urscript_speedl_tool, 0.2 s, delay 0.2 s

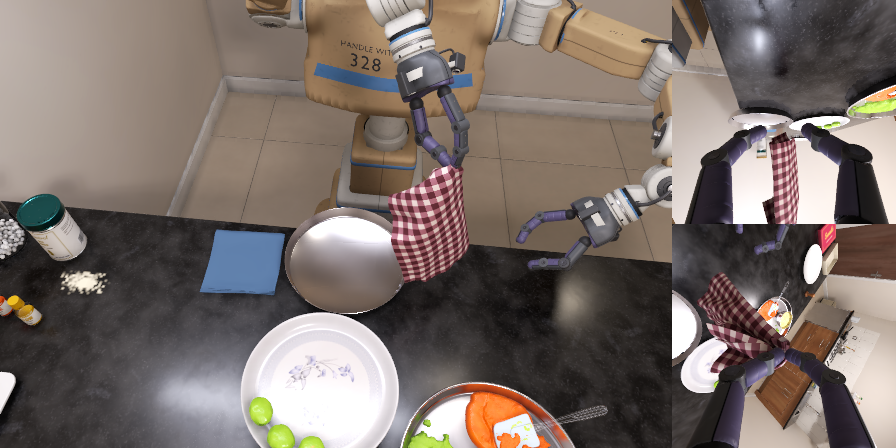R 160 500 479, 35 66 -67, 48 -74 -47, 0, tips 0 -8 146, 0 8 147. L 352 743 481, -76 64 -11, 14 -1 -99, 40, tips 0 28 146, 0 -28 146. Camera 867, 0 81 59, 100 0 0

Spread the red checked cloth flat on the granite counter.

speedl(in_tool([-0.003, 0.000, 0.001, 0.00, 0.00, 0.00]), a=5) # right
rq_move(255) # right
set_thumb([0.000, 0.000, 0.000]) # right
set_index([0.000, 0.000, 0.000]) # right
speedl(in_tool([0.000, 0.000, 0.000, 0.00, 0.00, 0.00]), a=5) # left
rq_move(175) # left
set_thumb([0.000, 0.000, 0.000]) # left
set_index([0.000, 0.000, 0.000]) # left
